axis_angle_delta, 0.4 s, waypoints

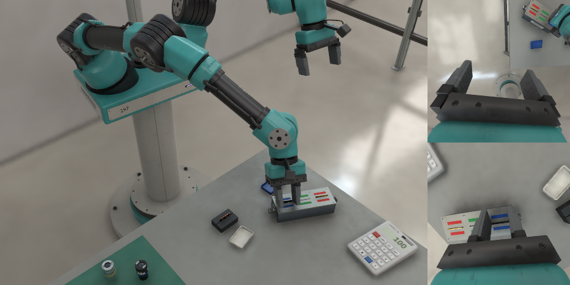R 810 9 824, 47 -19 -86, -38 -93 0, 34. L 625 254 1052, 39 -1 -92, -11 -99 -4, 94. Camera 1357 -553 1704, -64 40 -66, 54 84 -2

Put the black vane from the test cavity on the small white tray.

right position: -0.1 -0.2 2.2; rotation: -0.40 0.05 0.92 0.4; gripper: 0.0
left position: 0.0 0.0 0.0
